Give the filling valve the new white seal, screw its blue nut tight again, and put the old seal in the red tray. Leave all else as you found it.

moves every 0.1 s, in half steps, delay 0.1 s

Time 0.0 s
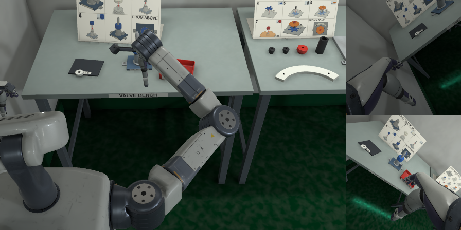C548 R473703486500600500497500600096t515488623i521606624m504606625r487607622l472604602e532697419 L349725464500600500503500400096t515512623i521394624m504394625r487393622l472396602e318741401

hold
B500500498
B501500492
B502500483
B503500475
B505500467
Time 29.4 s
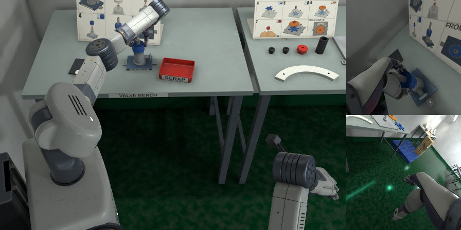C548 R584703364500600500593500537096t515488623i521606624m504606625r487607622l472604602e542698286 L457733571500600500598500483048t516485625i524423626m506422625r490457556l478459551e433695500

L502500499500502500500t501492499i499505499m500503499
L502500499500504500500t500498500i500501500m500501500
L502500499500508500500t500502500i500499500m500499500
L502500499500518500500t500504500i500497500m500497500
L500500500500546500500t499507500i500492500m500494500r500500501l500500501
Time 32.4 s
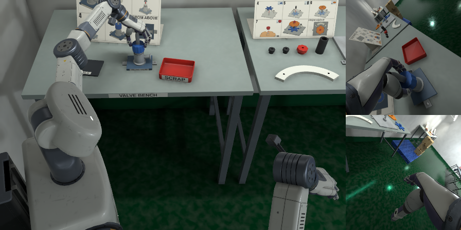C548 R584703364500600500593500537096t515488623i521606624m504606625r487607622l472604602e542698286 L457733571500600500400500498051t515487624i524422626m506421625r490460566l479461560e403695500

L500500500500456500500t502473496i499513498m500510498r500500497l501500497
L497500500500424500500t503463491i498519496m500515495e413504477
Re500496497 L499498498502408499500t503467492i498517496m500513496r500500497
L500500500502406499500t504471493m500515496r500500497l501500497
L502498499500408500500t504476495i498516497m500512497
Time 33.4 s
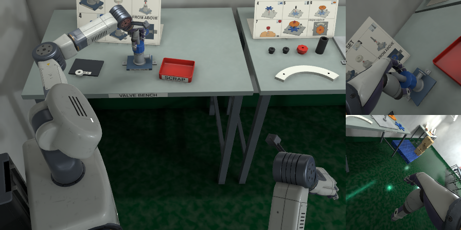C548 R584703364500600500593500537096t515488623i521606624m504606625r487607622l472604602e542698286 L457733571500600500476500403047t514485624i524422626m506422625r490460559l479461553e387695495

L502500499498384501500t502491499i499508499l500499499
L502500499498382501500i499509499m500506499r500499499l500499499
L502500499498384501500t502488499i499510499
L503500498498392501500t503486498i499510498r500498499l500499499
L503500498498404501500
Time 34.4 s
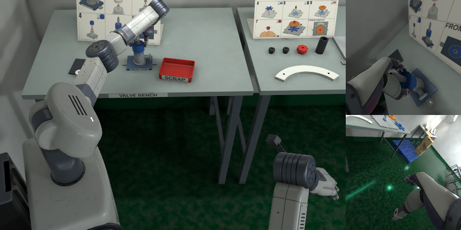C548 R584703364500600500593500537096t515488623i521606624m504606625r487607622l472604602e542697286 L457733571500600501598500483048t514486624i524423625m506423625r490457556l478458551e433697500

Lt504485498i498511498
hold
Lt503486499i499509499m500506499
L504500499497502500500t501494500i500504500m500503500
L504500499497504500500t500501500i500499500m500499500
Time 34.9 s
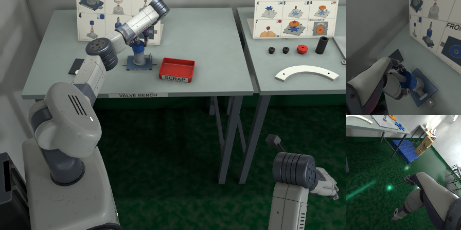C548 R584703364500600500593500537096t515488623i521606624m504606625r487607622l472604602e542697286 L457733571500600500598500483048t515486625i524423626m506423625r490457556l478458551e433694500

L504500499500508500500t500503500i500497500m500497500
L502500499500514500500t500505500i500496500m500496500
L500500500499540498500t500507500i500493500m500493500r500501504l501502502
L500500500497572500500t500504500i500493500m501493500l501502503
L499500498500594500500i500496500r500502507l501502506
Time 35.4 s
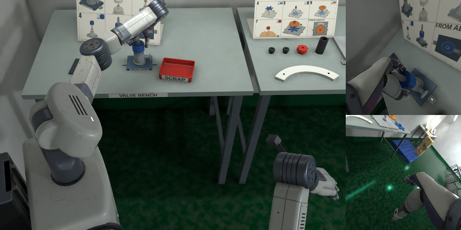C548 R584703364500600500593500537096t515488623i521606624m504606625r487607622l472604602e541697286 L457733571500600500593500462060t515492625i524416626m506416626r490458558l479459552e427695501

L499500498500606500500m501499500
L499500498499612498500i500501500m500501500r499499503l500501503
L500500500499616498500r500500502l500500502
L500500500499616498500r500500502l500500502
L500500500499618498500r500501502
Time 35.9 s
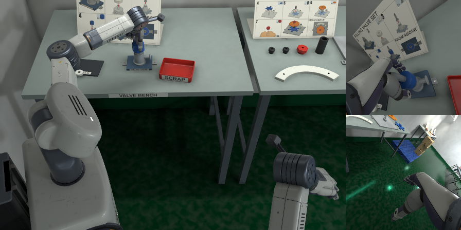C548 R584703364500600500593500537096t515488623i521606624m504606625r487607622l472604602e542697286 L457733571500600500520500402063t515492624i524414626m506414626r490459564l479461558e398696498

L500498500500612497500e440500479
L498498501500602497500l500500501
L500498503500594497500
L500498503500592497500
L500500503500592497500
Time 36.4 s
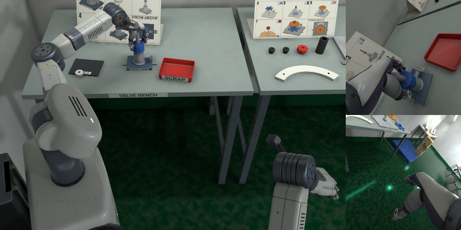C548 R584703364500600500593500537096t515488623i521606624m504606625r487607622l472604602e542698286 L457733570499600500426499432063t515492624i524414626m506414626r490459566l478461560e385696494

L500500503499590498500
L501500502500586500500
Re502500499 L501500502500584500500e594492525
L501500502500564500500
L502498499502530499500
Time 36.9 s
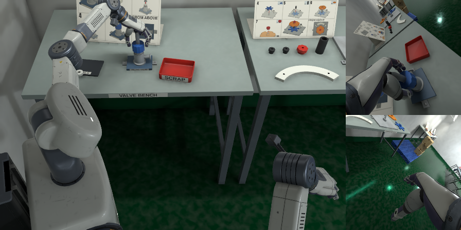C548 R584703364500600500593500537096t515488623i521606624m504606625r487607622l472604602e542698286 L457733571500600500400500499063t515492624i524414626m506414626r490459566l478461560e404695500

L499502498
L497500500500500500500
hold
Lm500501500
Lt500490500i500510500m500505500
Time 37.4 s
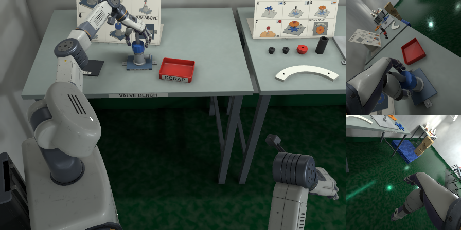C548 R584703364500600500593500537096t515488623i521606624m504606625r487607622l472604602e542698286 L457733571500600500400500502063t515492624i524414626m506414626r490459566l478461560e405695500

L500500500500498500500
L500500500500496500500t500496500i500504500m500505500
L500500500500494500500t500502500i500501500m500505500
L502500499500492500500t501500500i499502500m500501500
L500500500500492500500t502485498i499509498m500506498r500500499l501500499
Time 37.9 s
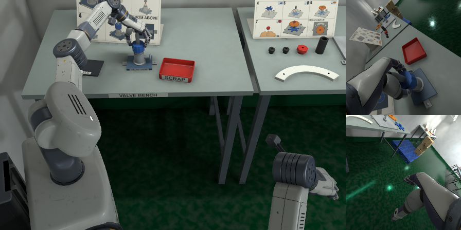C548 R584703364500600500593500537096t515488623i521606624m504606625r487607622l472604602e542698286 L457733571500600500400500498052t514489625i524422626m506422626r490459566l478461560e403695500

L498500501500470500500t503471494i498515497m500511496r500500497l501500497
L498500501500434500500t503464491i498519496m500515496
L499498498500412500500t502469493i498516497m499512497r500500497l501500497
L500498500500406500500t502471493i498517497m499513497r500500497l501500497
L500498500500406500500t502475495i499515498m500511498
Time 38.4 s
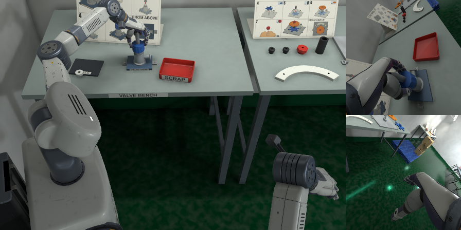C548 R584703364500600500593500537096t515488623i521606624m504606625r487607622l472604602e542698286 L457733571499600500417499445047t514485624i524424625m506423625r490460562l479461556e387694495

L500498500502408499500t502480496i499512498m500509498r500500497l500500498
L500500500500408500500t502484498i499510499m500507499r500499497l500500498
L500500500499404498500t502488499i498509499m500506499l500500498
L500500500500394500500t502491499i499507499m500504499r500499498l500499498
L500500500498386501500t502492499r500499498
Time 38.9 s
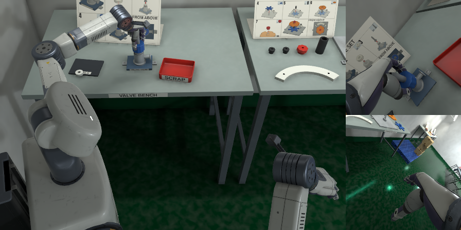C548 R584703364500600500593500537096t515488623i521606624m504606625r487607622l472604602e542698286 L457733571501600500477500403048t514485625i524423626m506422625r490459558l479461553e386694494

L500500500498384501500i499508499
L502500499498382501500t502489499i498509499m500506499r499499499l500499499e605514526
L502498499498384501500t502485498i498510498m500506499r499499499
L502500499498386501500t502483498m500507499l500499499
Re502500499 L502500496498398501500r500499499e621498504
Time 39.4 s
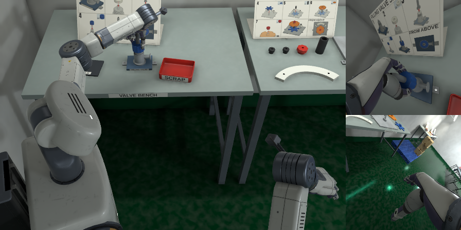C548 R584703364500600500593500537096t515488623i521606624m504606625r487607622l472604602e542697286 L457733571501600501572500431048t514486624i524424626m507423625r490458556l478459551e408697500

L502500496497410502500
Re502500499 L502500496498430501500e599474490
L502500496498464501500
hold
L502500499497498500500t503485498
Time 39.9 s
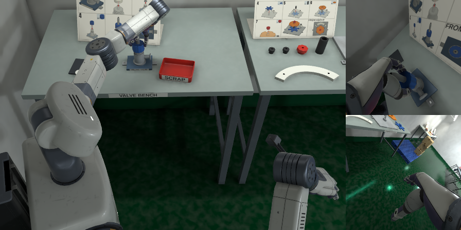C548 R584703364500600500593500537096t515488623i521606624m504606625r487607622l472604602e541697286 L457733571500600501598500483047t514486624i524424625m507423625r490457556l478459551e432694500

hold
hold
hold
L503500498500502500500t501492499i499505499m500504499
L503500498500504500500t500499500i500501500m500501500
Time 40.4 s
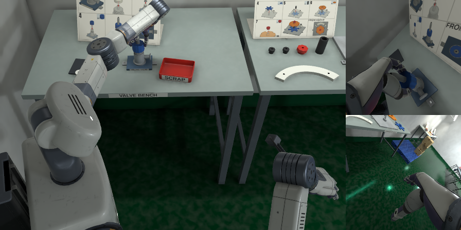C548 R584703364500600500593500537096t515488623i521606624m504606625r487607622l472604602e542697286 L457733571500600500598500483048t515486624i524423625m507423625r490457556l478459551e433694500

L502500499500508500500t500502500i500498500m500498500
L502500499500518500500t499504500i500497500m500496500
L500500500499548498500t499508500i500492500m500493500r500501502l500501501
L500500500499578498500t499506500i500492500m500493500r500502504l500501503
L497500500500598500500t500503500l501502506
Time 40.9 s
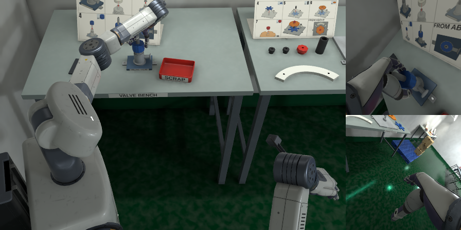C548 R584703364500600500593500537096t515488623i521606624m504606625r487607622l472604602e541697286 L458733571500600500587500451063t515493625i524415626m507415625r490458557l478459552e420696501

L497500500500608500500i500499500m500499500r500501506
L499498498499612498500t500499500
L500498500500614497500t500499500r500500504l500500502
L500500500500614497500i500501500r500500502l500500502
L498500501499616498500r500500502
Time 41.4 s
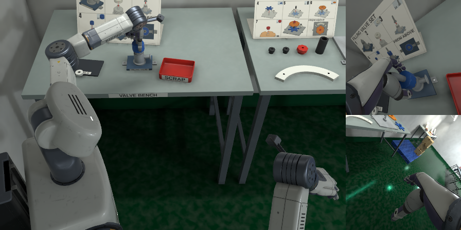C548 R584703364500600500593500537096t515488623i521606624m504606625r487607622l472604602e541697286 L457733570499600500515500401063t515492625i524414626m507414625r490459564l478461557e396696498

L498498501500610497500r500500502l500500502
L500498503500598497500e469500489
L500500503500594497500
L500500503500592497500l501500500
L498500504500592497500
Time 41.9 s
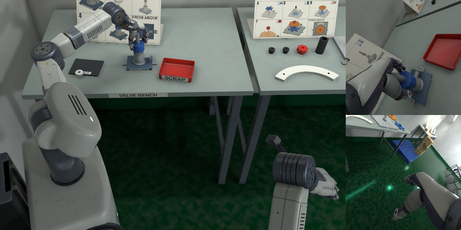C548 R584703364500600500593500537096t515488623i521606624m504606625r487607622l472604602e542697286 L457733570499600500430499429063t515492625i524414626m507414625r490459566l478461560e385695494

L500498503500590497500
L501498502500586500500
L501500502501580502500e597496525
L500502500500556500500
L502500499
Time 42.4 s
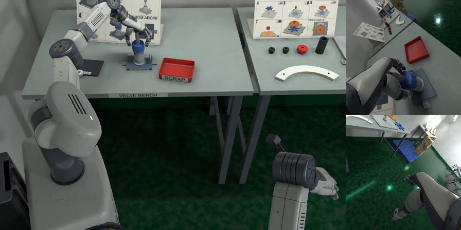C548 R584703364500600500593500537096t515488623i521606624m504606625r487607622l472604602e541697286 L457733571500600500400500497063t515492625i524414626m507414625r490459566l479461559e400695499

L499500498500506500500
hold
hold
L500502500501498502500t500497500i500503500m500504500
L500502500501496502500t500499500i499500500m500501500
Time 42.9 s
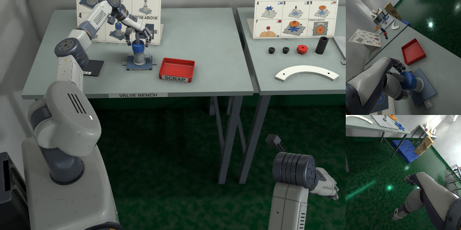C548 R584703364500600500593500537096t515488623i521606624m504606625r487607622l472604602e541697286 L457733571501600500400501502063t515492625i524414626m507414625r490459566l479461559e405695500

L498500501500494500500t501490500i499505500m500505500r500500499l500500499
L498500501500494500500t500496500i500504500m500505500r500501500l500500501
L500500500500492500500t500496500l500500501
L500500500500486500500t500502500i500505500m500505500l500500501
L500498500500460500500i500505500m500504500
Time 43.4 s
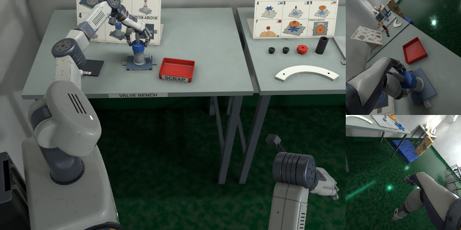C548 R584703364500600500593500537096t515488623i521606624m504606625r487607622l472604602e541697286 L457733571500600500400500496052t515487625i524420626m507420626r490460566l479461560e402695500

L500498500500430500500t501486498i499506499m500506498r500499499l500500498
L499498498500414500500t502471494i499510498m499510497r500500497e420500476
L499496498502412499500t504463490i499514497m499514495l501500497
L502496499502412499500t504469492r500500497
L503494500500412497500t503471493i499516497m500516496r500500497l501499497
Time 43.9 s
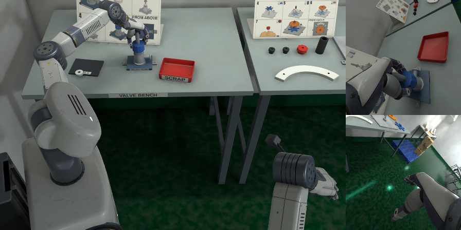C548 R584703364500600500593500537096t515488623i521606624m504606625r487607622l472604602e542697286 L457733571499600500423499437047t514484624i524422625m506422625r490460563l479461557e387695495

L503494500500412497500t503475495i498514498m500514497r500500497
L503494500500412500500t503479496i498511498m500512497r500500497l500500498
L502494499500412500500t503483497i499508499m500509498r500500497l500500498
L502494499500412500500t502487498i499507499m500507498l500500498
L502494499500420500500t502489499i500505500m500506499r500499498l500499498
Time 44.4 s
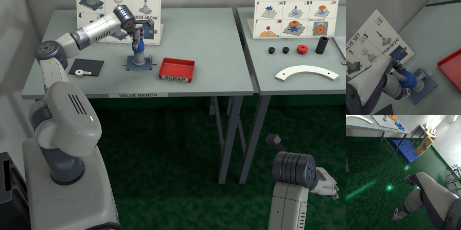C548 R584703364500600500593500537096t515488623i521606624m504606625r487607622l472604602e542697286 L457732571500600500498500400048t515485624i524422625m506422625r490460559l479460554e390695496

L502494499500428500500t501489499i499506499r500499498l500499498e558506518
L500498500500434503500t501486498i499507499m500507498
L500500500500442503500t501483498i499509499m500508498r499499499l500499499
L502502499498464501500t501482497m500509498l500499499
Lt501481497i499509499r500498499
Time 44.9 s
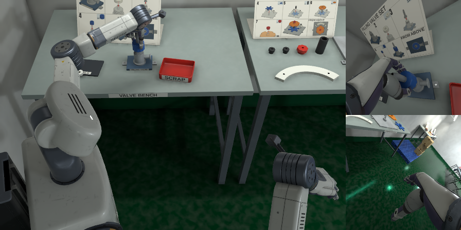C548 R584703364500600500593500537096t515488623i521606624m504606625r487607622l472604602e541697286 L457732571500600501548500412048t516485624i524423625m506423625r490459557l478459552e401696499

hold
Le503488500
Lt501482497
hold
hold
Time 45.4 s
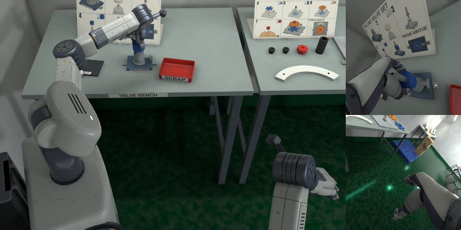C548 R584703364500600500593500537096t515488623i521606624m504606625r487607622l472604602e541697286 L457732571500600500549500413048t516485624i524422625m506423625r490457556l478458551e403696500

L497476500
L496454498t500483497m500508498
L497440500500502500500
L499438498
L500436500500502500500
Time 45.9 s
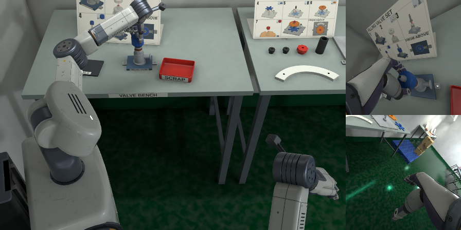C548 R584703364500600500593500537096t515488623i521606624m504606625r487607622l472604602e541697286 L457721570500600500549500413048t515485624i524423625m506423625r490457556l478458551e405695500

L502436499500504500500
L500422497500506500500
L498414488500508500500
L502456460500508500500
L502514435501508502500
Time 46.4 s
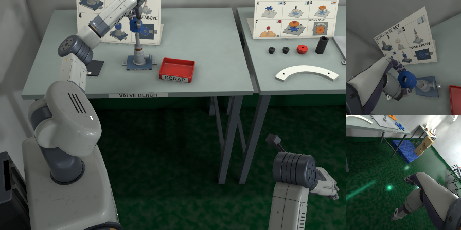C548 R584703364500600500593500537096t515488623i521606624m504606625r487607622l472604602e541697286 L457703569501600500544500410048t515485624i524423625m506423625r490457556l478458551e409692500

L500562426501510502500
L500584429500510500500
L502594432497510500500
L503596433497510500500
L502600438497510500500
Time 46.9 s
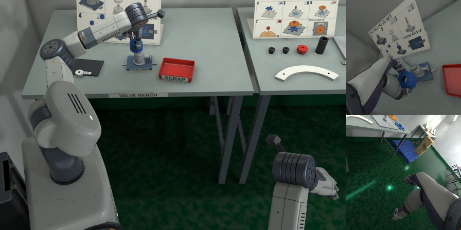C548 R584703364500600500593500537096t515488623i521606624m504606625r487607622l472604602e541697286 L458721550500600501536501407048t515485624i524423625m506423625r490457556l478458551e393694497

L500600442497508500500
L500602454497506500500
L501600469499506498500
L500578484
L499554493
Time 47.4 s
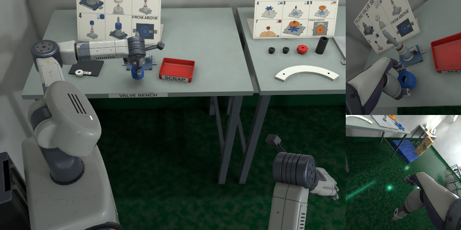C548 R584703364500600500593500537096t515488623i521606624m504606625r487607622l472604602e541697286 L458748538500600500530500405048t515485624i524423625m506423625r490457556l478458551e384693494

L499534498
L500524500
L500512500
L500504500
hold
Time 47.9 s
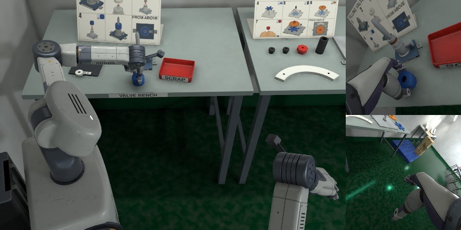C548 R584703364500600500593500537096t515488623i521606624m504606625r487607622l472604602e541697286 L458754538500600500530500405048t515485624i524423625m506423625r490457556l478458551e385693494

hold
L500500500500502500500t501491499i500504499m500504499
L500500500500504500500t500499500i500500501m500501500
Lt500502500i500498500m500498500
L500496500500504500500t500504500i500496500m500496500
L500472500t500508500i500491499m500491500r500501502l500501501e493506501
L500444500500504500500r500503503l501503503
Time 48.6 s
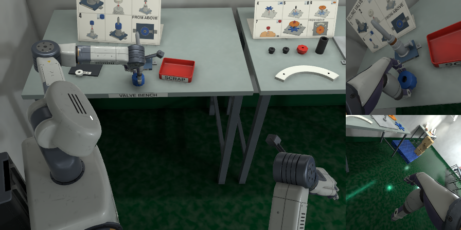C548 R584703364500600500593500537096t515488623i521606624m504606625r487607622l472604602e541697286 L458752538500600500527500404057t515490624i524418625m506418625r490458556l478458551e384693493

L500416500500508500500t500504500i500496500m500495500r500502506l500501504
L500404503500514500500r500501504l500501503
L500398513500520500500t500499500r500500503l500499504
L500402526500522500500r500500502l501501504
L499410544500524500500r500500502l501501504
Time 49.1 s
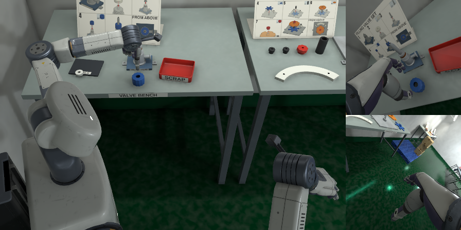C548 R584703364500600500593500537096t515488623i521606624m504606625r487607622l472604602e541697286 L458727541501600500514500401065t515493624i524414625m506413625r490460562l478460557e382692492

L499418560500524500500r500500502
L500432574500524500500r500500502
L500442584501524502500r500500502
L500454590501522502500
L500468590502520499500
